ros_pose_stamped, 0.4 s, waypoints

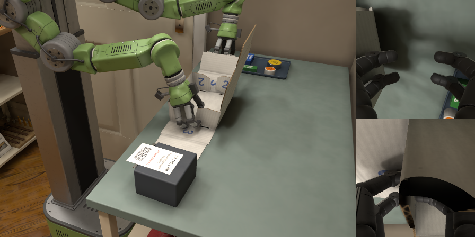R 504 -116 6, 42 2 -91, -3 100 0, 0, tips 19 -8 126, 18 4 126, -18 4 130, -18 -10 129. L 486 243 60, 1 -36 -93, -2 93 -36, 48, tips 19 32 131, 18 -32 131, -18 -32 130, -18 32 130. Base. Camera 776 -931 597, -31 77 -55, 93 38 0
right_pose: {position: {x: 0.5043, y: -0.1164, z: 0.0061}, orientation: {x: -0.014, y: 0.977, z: 0.005, w: 0.213}}
right_gripper: {position: 0.0000}
right_thumb: {thumb_x: 0.0185, thumb_y: -0.0081, thumb_z: 0.1264}
right_index: {index_x: 0.0184, index_y: 0.0043, index_z: 0.1262}
right_middle: {middle_x: -0.0184, middle_y: 0.0044, middle_z: 0.1300}
right_ring: {ring_x: -0.0184, ring_y: -0.0100, ring_z: 0.1292}
left_pose: {position: {x: 0.4860, y: 0.2429, z: 0.0601}, orientation: {x: -0.013, y: 0.983, z: -0.184, w: 0.003}}
left_gripper: {position: 0.0480}
left_thumb: {thumb_x: 0.0188, thumb_y: 0.0321, thumb_z: 0.1305}
left_index: {index_x: 0.0184, index_y: -0.0319, index_z: 0.1309}
left_middle: {middle_x: -0.0184, middle_y: -0.0322, middle_z: 0.1305}
left_ring: {ring_x: -0.0184, ring_y: 0.0318, ring_z: 0.1302}
base: {forward: 0.0000, left: 0.0000, turn_left: 0.000}

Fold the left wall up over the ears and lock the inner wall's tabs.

right_pose: {position: {x: 0.5021, y: -0.1171, z: -0.0044}, orientation: {x: -0.013, y: 0.976, z: 0.005, w: 0.216}}
right_gripper: {position: 0.0004}
right_thumb: {thumb_x: 0.0185, thumb_y: 0.0022, thumb_z: 0.1217}
right_index: {index_x: 0.0184, index_y: -0.0114, index_z: 0.1183}
right_middle: {middle_x: -0.0184, middle_y: -0.0125, middle_z: 0.1162}
right_ring: {ring_x: -0.0184, ring_y: 0.0060, ring_z: 0.1181}
left_pose: {position: {x: 0.4900, y: 0.1458, z: 0.0908}, orientation: {x: -0.013, y: 0.971, z: -0.240, w: 0.005}}
left_gripper: {position: 0.0483}
left_thumb: {thumb_x: 0.0187, thumb_y: 0.0322, thumb_z: 0.1305}
left_index: {index_x: 0.0184, index_y: -0.0314, index_z: 0.1309}
left_middle: {middle_x: -0.0184, middle_y: -0.0323, middle_z: 0.1304}
left_ring: {ring_x: -0.0184, ring_y: 0.0316, ring_z: 0.1301}
